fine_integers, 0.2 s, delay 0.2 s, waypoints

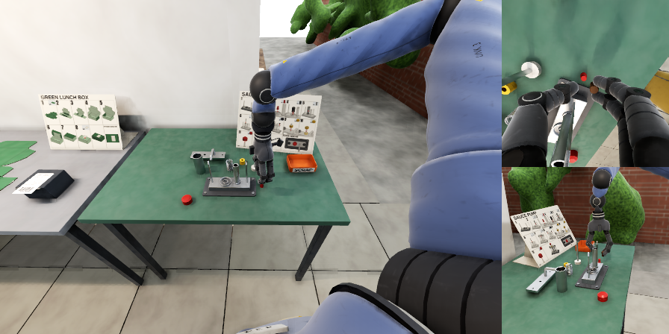R 620 -267 74, -5 0 -100, -100 3 5, 24, tips 0 -24 176, 15 23 178, -15 23 178. Camera 134 -36 607, 69 -26 -67, -36 -93 0
61995,-26731,7429,21652,-22344,-541,2414,0,-2390,17640,1517,2262,17830,-1517,2285,17825

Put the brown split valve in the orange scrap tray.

62171,-26255,5929,21502,-22409,-527,2320,0,-2472,17630,1517,2268,17822,-1517,2285,17725
